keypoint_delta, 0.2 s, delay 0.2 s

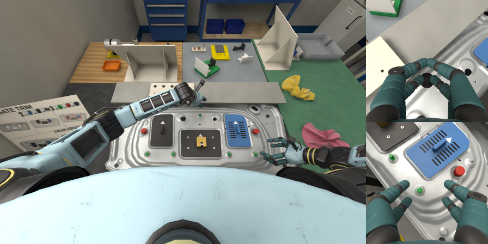R 403 575 133, -42 84 35, 65 0 76, 60, tips 19 -38 131, 19 38 131, -19 38 131, -19 -38 131. L 94 571 417, 42 79 45, 73 0 -69, 0, tips 18 6 130, 19 -5 130, -19 -13 130, -19 13 131. Base. Head 0 64. Camera 633, 0 90 43, 100 0 0

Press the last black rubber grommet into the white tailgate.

R554465499500497505494498498t500501500i500500500m500500500r500500500 L582519450520499468528499474t500493497i500512494m500512495r500488495 B500500500
